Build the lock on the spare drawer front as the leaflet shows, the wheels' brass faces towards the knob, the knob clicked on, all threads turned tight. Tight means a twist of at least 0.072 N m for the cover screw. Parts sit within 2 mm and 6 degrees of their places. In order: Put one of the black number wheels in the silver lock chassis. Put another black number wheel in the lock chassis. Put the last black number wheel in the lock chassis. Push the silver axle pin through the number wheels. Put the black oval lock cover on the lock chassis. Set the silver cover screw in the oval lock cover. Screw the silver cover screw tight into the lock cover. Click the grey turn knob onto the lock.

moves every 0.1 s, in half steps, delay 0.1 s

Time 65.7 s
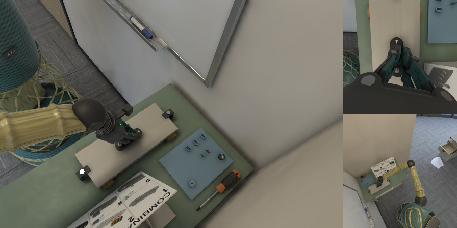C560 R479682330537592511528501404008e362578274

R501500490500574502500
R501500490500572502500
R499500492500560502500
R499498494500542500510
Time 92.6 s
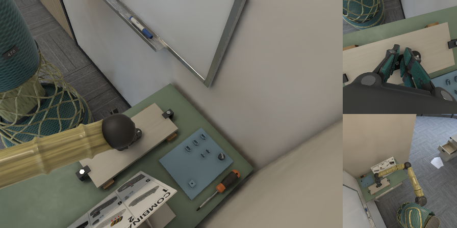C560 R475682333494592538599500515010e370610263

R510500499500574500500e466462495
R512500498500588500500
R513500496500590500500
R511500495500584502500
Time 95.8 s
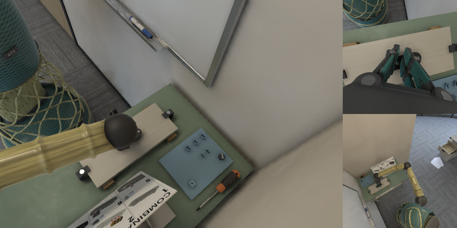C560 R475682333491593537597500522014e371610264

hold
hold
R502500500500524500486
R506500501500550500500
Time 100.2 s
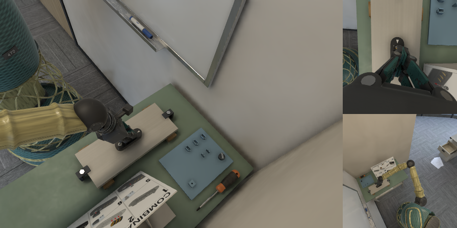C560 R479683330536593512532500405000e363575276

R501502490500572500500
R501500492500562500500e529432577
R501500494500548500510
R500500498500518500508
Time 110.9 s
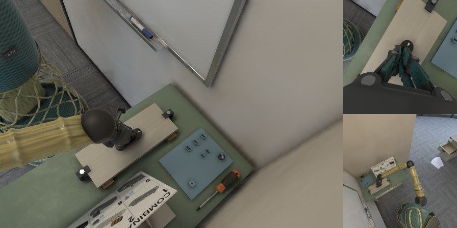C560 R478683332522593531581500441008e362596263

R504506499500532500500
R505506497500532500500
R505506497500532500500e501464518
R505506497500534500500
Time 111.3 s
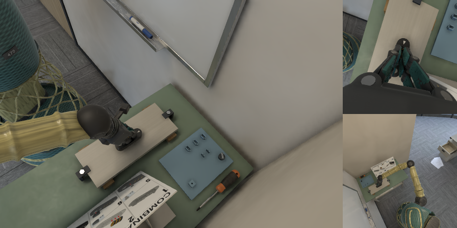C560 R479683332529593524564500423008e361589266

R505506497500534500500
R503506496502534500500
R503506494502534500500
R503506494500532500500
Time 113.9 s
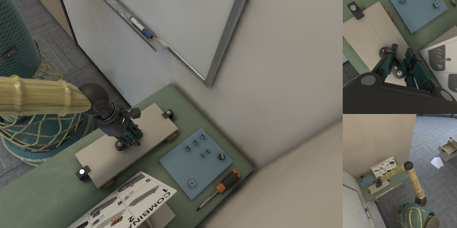C560 R487679327541591492482500402034e371561293

R622502491491514477515
R633506489492516475500
R635508489492514475506
R635506491490514474500
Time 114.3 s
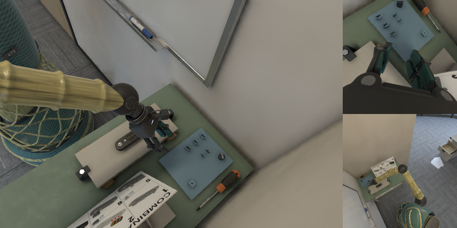C560 R516680325555582482471498404054e389565306

R635506489490516472500
R637506491490516472500e587552569
R635508489490514472500e586564565
R627510490492514473500e579574556
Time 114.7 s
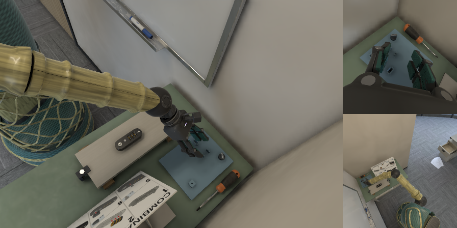C560 R546681323566569470460498408054e409577321

R612512492491514477500e570578548
R582518494492510483500e553568536
R549522497496504487500e535548523
R522518499497502492500e517528510
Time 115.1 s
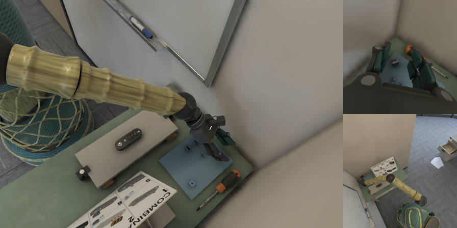C560 R564686321571559462453500412054e420591328

R506514499e508514503
R500508500
hold
hold
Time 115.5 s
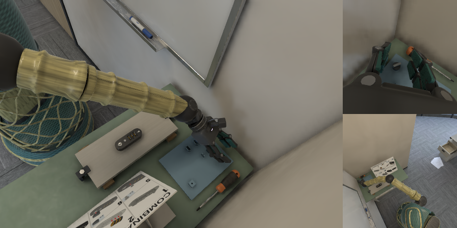C560 R565687321572557461453500412054e421593329

hold
R500506500500500500490
R500514498500500500484
R498522498
R498526498
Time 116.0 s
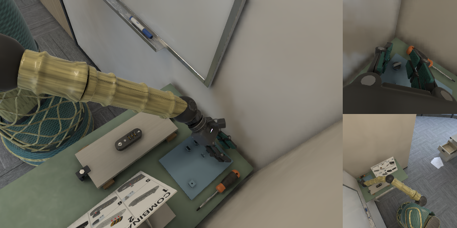C560 R565690321572557461453500412037e422595329

R500524500
R500516500
R500508500
hold
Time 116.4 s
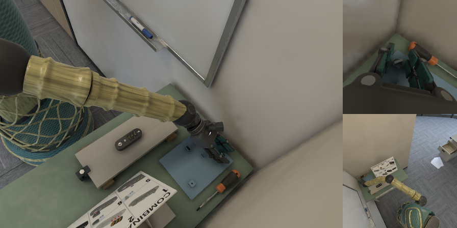C560 R565694321572557461453500412038e423597328

hold
R500498500500500500463
hold
hold
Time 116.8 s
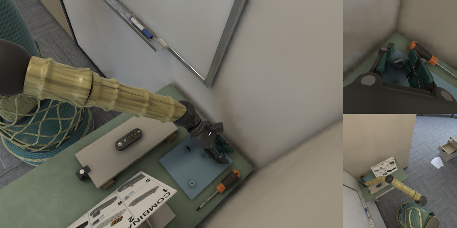C560 R565694321572557461453500412033e423597328

hold
hold
hold
R500490500
R498480500
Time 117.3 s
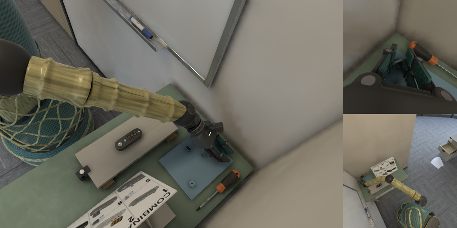C560 R565694321572557461453500412024e423597328

R490466501500502500500
R477458503500506500500
R451458503500516500500
R424466505500524500500e470434512
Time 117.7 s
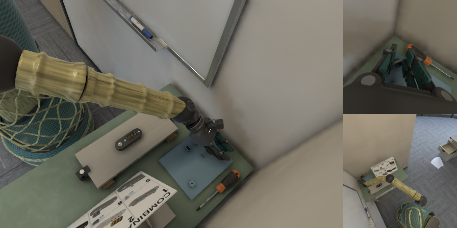C560 R561687321571557459450500414024e419588328

R398474506500530502500e467428518
R384482508500536502500e467430521
R378484507500540502500e468434524
R376486506500540502500e470440524
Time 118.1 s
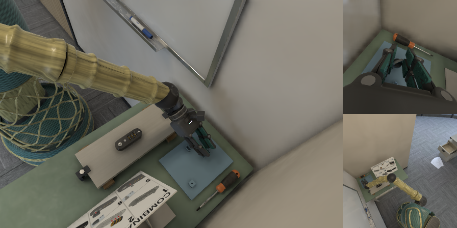C560 R538681322560557444431501427024e411573332

R378486509502540502500e470446524
R376484508502540502500
R376484508500540502500
R376484506499542504500
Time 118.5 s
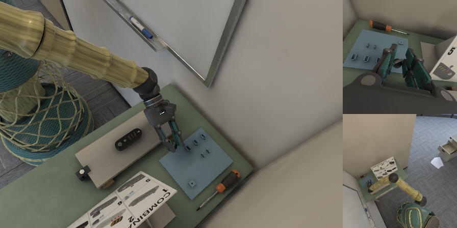C560 R511677323542557429414501450024e403561336

R376486506499542504500
R378488507500540502500
R390490508500536502500e475468517
R406496509500532502500
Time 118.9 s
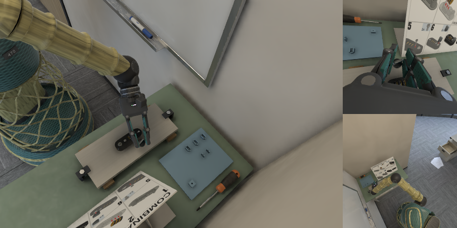C560 R484674324520557420403501476024e397552339

R435508505500522502500
R463518503500512502500
R484518502
R496514501
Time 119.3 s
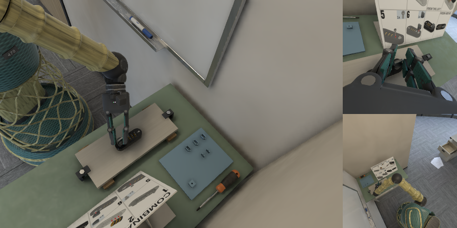C560 R471676325508557418401500489024e396552340

R500506500500502500500
R500502500
hold
hold
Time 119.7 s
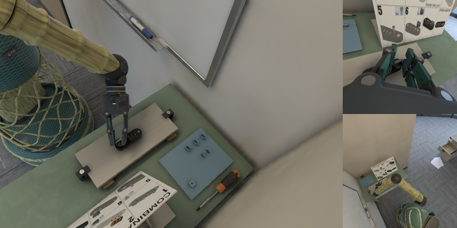C560 R471677325508557418400500490024e397552340

hold
R500504500
R500506500
R500508500
R500508500502502498500
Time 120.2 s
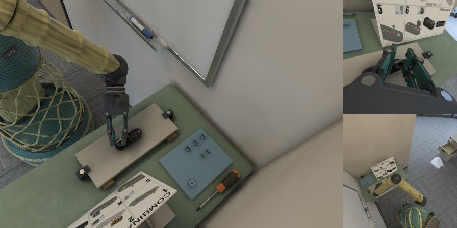C560 R471678325508557418400500490024e398553340

R500508500
R500510500500500500500
R498512502
R498508502
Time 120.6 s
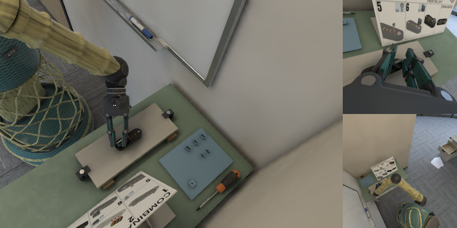C560 R471680325508557418400500491024e399554340

R500500500
hold
hold
hold
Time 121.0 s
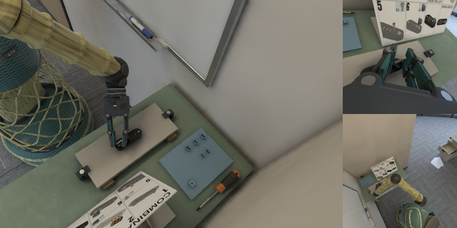C560 R471680325507557418400500491024e399554340

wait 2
R498506502
R498512502
R498516502
R498518500
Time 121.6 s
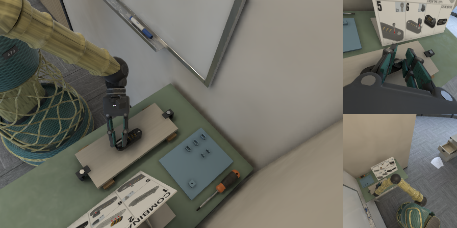C560 R471681325508556418400501491024e400554340

R498518500
R498516500
R498508500
R498502500
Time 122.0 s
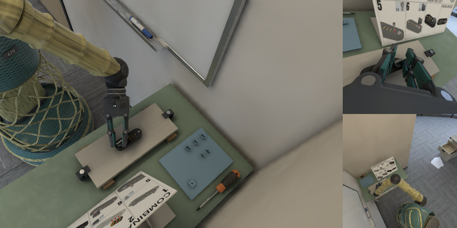C560 R471681325508557418400501491024e399555340

R498496500
R498494500
hold
R498492502
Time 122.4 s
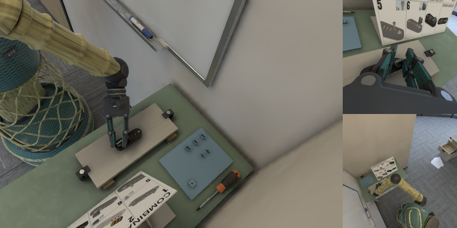C560 R471681325508558419400501491024e399554340

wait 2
R498494502500500502526
hold
R498492500
R500486500
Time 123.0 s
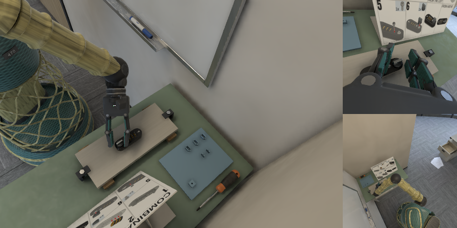C560 R471680325507558419400500491051e398554339

R499474506
R498460512500500500511
R499444518
R499432524500500500514
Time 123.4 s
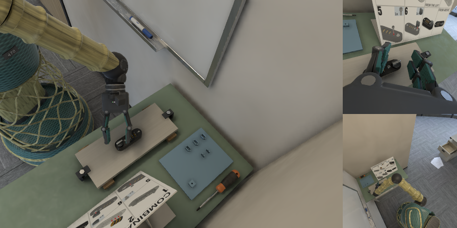C560 R471673327507558419400500491061e394549340

R496422530
R497418534498500500513
R498426530
R498440526
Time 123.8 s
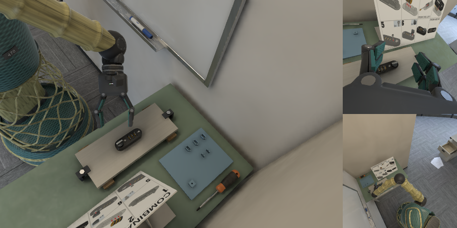C560 R470656334508557418400500491086e385541344

R499458518
R500474512
R501488506
hold
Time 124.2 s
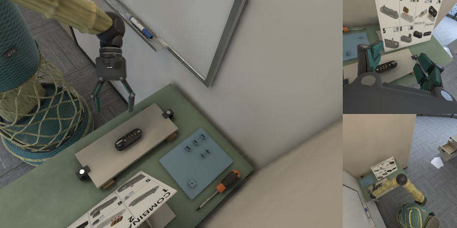C560 R470648337507557418400500491085e382538345

hold
hold
hold
hold
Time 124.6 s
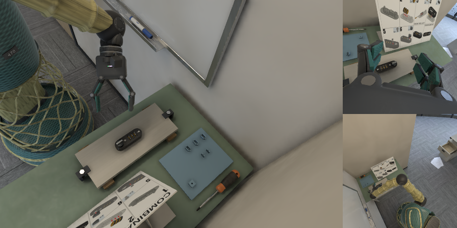C560 R470648337507557418400500491085e382538345

hold
hold
hold
hold
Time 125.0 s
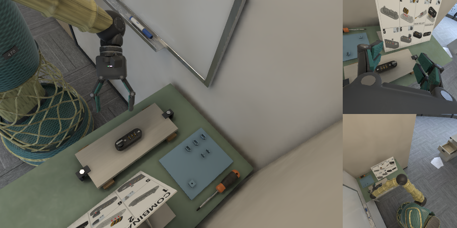C560 R470648337507557418400500491085e382538345

done
